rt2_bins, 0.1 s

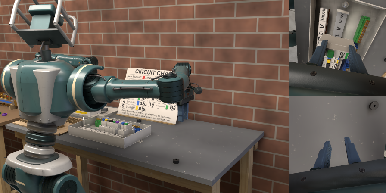R 382 -427 144, 0 0 -100, -100 0 0, 30. L 362 87 152, -1 0 -100, 100 -1 -1, 44. Base. Camera -846 -1101 569, 79 57 -23, 57 -82 -3

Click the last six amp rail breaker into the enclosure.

0 128 128 128 128 128 128 186 128 117 113 128 128 128 174 128 128 128
